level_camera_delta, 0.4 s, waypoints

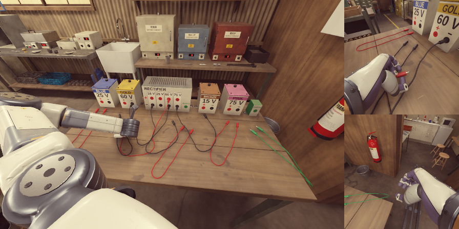R 522 245 107, 4 86 50, 100 0 -9, 22, tips 15 29 124, 21 65 126, 4 65 125, -12 66 122, -28 68 109. L -252 548 487, 11 86 50, 98 0 -20, 11, tips 17 -29 106, 18 -66 108, 6 -44 74, -10 -40 66, -22 -39 60. Base. Head 39 41. Camera 547, 0 66 75, 100 0 0

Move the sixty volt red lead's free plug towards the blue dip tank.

R500500500500500500499t500500500i500500500m500500500r500500500l500500500 L499503494500500500492t500495500i500506500m500500500r500500500l500500500 B500500500
